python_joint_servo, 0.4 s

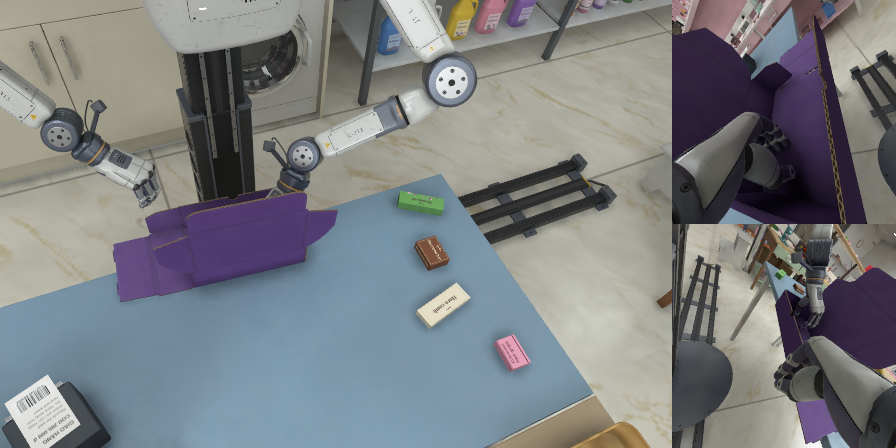R joints -60 57 -21 117 -25 2 31, 98 -223 881, 8 11 -99, 56 81 14, 0, tips 15 42 124, 21 51 126, 4 50 125, -12 51 122, -28 53 110. L joints 47 27 -121 103 -12 -39 61, 286 -6 839, 16 1 -99, -32 95 -5, 26, tips 15 -26 125, 21 -67 126, 4 -67 126, -12 -68 121, -28 -70 109. Torso joints 917. Base. Camera 916 -237 1856, -49 31 -81, 42 90 9
right.servo_j([-1.046, 0.987, -0.363, 2.049, -0.433, 0.028, 0.534])
right.gripper.move(0.000)
right.move_thumb(0.015, 0.042, 0.124)
right.move_index(0.021, 0.051, 0.126)
right.move_middle(0.004, 0.050, 0.125)
right.move_ring(-0.012, 0.051, 0.122)
right.move_little(-0.028, 0.053, 0.110)
left.servo_j([0.826, 0.465, -2.108, 1.797, -0.216, -0.673, 1.063])
left.gripper.move(0.026)
left.move_thumb(0.015, -0.026, 0.125)
left.move_index(0.021, -0.067, 0.126)
left.move_middle(0.004, -0.067, 0.126)
left.move_ring(-0.012, -0.068, 0.121)
left.move_little(-0.028, -0.070, 0.109)
torso.move(0.917)
base.move(0.000, 0.000, 0.000)

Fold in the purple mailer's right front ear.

right.servo_j([-0.960, 0.962, -0.429, 1.971, -0.430, 0.053, 0.533])
right.move_thumb(0.015, 0.045, 0.123)
right.move_index(0.021, 0.048, 0.125)
right.move_middle(0.004, 0.049, 0.124)
left.servo_j([0.805, 0.468, -2.100, 1.773, -0.246, -0.651, 1.077])
left.move_thumb(0.022, -0.026, 0.126)
left.move_index(0.021, -0.068, 0.126)
left.move_middle(0.004, -0.067, 0.125)
